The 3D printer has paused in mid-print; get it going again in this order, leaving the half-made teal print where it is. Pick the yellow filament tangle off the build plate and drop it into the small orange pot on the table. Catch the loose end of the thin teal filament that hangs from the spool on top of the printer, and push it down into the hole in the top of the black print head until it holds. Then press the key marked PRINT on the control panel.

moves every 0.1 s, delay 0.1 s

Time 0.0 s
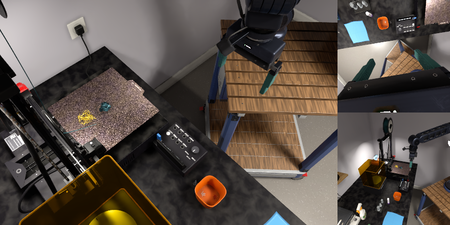C557 R545629359500600500428500569110e570554480

hold
R500500500
R497503499
R491507497498501501500
R483513495497502501500e496502497
R475519494496504501500e496502496
R467525493495504502500e493503495
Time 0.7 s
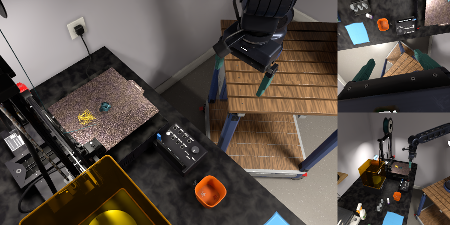C557 R542631358499600498428501570110e569555480

R460531493494505503500e490504494
R454537494493505504500e489505493
R448542495492506504500e488505492
R443546496492507505500e487506491
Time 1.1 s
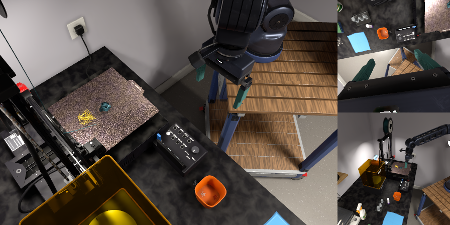C557 R529641355496600492432503573110e566556478

R438549499491507506500e486507489
R434553502491507507500e486507488
R431555507491507508500e486508487
R430557511491507509500e486508486
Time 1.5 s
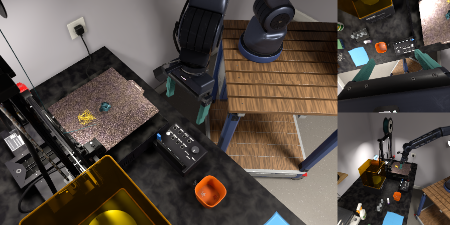C557 R509658355489598483438507578110e560559474

R430557517491507510500e486509485
R431556521492506511500e487509484
R434553526492505512500e488509483
R436551530493505512500e488509482
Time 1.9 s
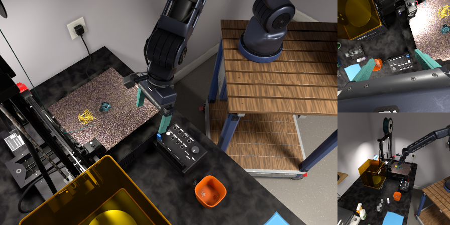C557 R485677360477594474444509582110e555562469

R440547535493504512500e490509482
R444543537494504513500e491509482
R448538540495503513500e492509481
R454533540495502512500e493509481
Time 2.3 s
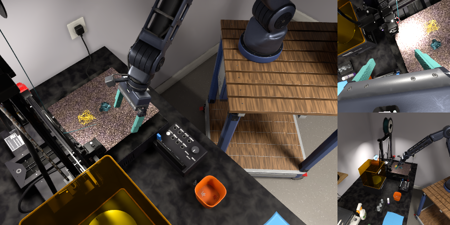C557 R463695371463587468447508584110e550565463

R458527540496501512500
R464523539496501511500
R469517536497500511500
R474514534498500509500
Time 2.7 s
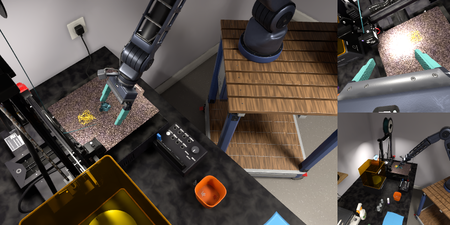C557 R448705385451579465447505585110e548568457

R479510530498500508500e499506485
R482507527498500507500
R487504521499500506500
R490503517499500505500
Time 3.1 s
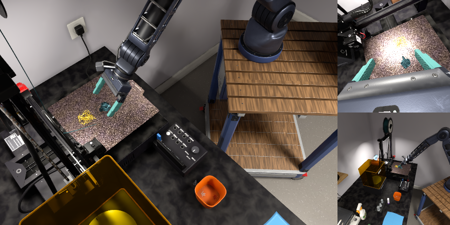C557 R440709396443573462447502585110e546571453

R494502511
R496501508500500502500
hold
hold
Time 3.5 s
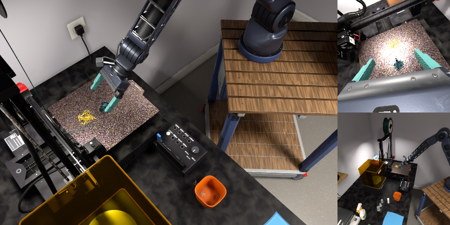C557 R437710401440570462446500584110e546571451

hold
R490506494500500500477
R479512487
R467520480
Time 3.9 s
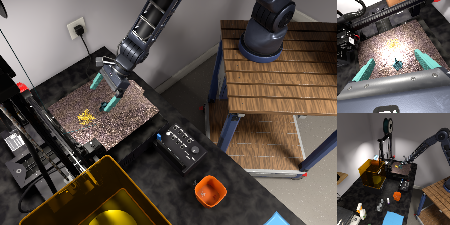C557 R437710401439570462446500584110e546572451

R463522478
R466526479
R474527483
R483525489
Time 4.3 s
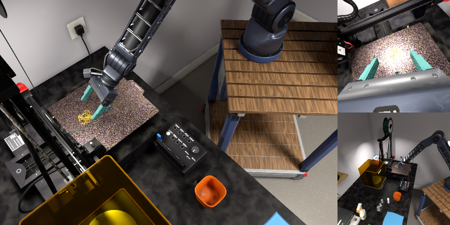C557 R425718394440570462446500584087e535581446

R490519494
R495511497
hold
hold
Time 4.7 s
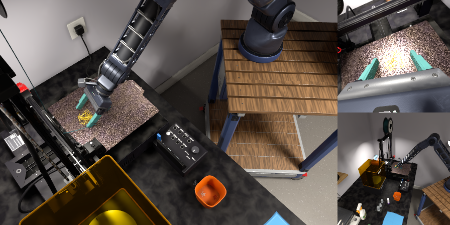C557 R420725391440570462446500584087e530587441

hold
hold
R501502500500500500460
R500502500500500500460
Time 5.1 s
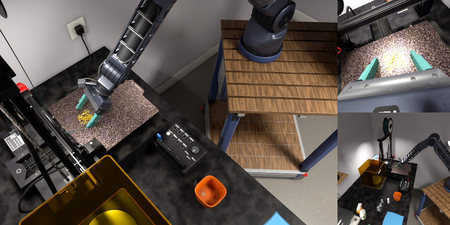C557 R420725391439570461446500584087e530587441

R500502500500500500460
R500502501500500500460
R501502501500500500472
hold
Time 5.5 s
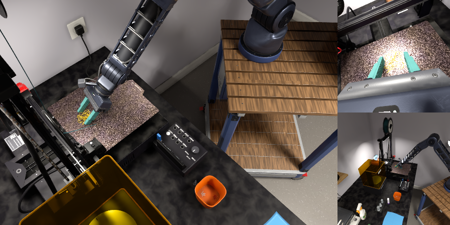C557 R420725390439569461446500584053e530587440

R501501501
R502497502501500499500
R503491503
R504482504
